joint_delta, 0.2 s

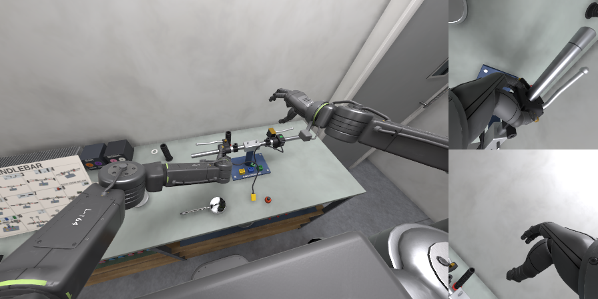R joints 86 95 -89 136 21 -28 70, 492 -288 440, 62 17 -77, 74 20 64, 65, tips 13 0 105, 20 78 105, 5 78 105, -8 34 55, -18 33 50. L joints 67 0 -110 76 12 -59 -82, 576 -115 175, 96 -27 -1, 2 2 100, 40, tips 15 -13 104, 21 -66 106, 7 -66 104, -8 -36 46, -18 -35 42. Torso joints 929. Base. Head -14 50. Camera 128 -18 735, 62 -15 -77, -24 -97 0

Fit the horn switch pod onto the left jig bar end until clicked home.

R500501500499500502500501t500499500m500500500r500500499l501500499 L500499500500501499499485t502460485i497523494m498521494r499500501l500500500 B500500500
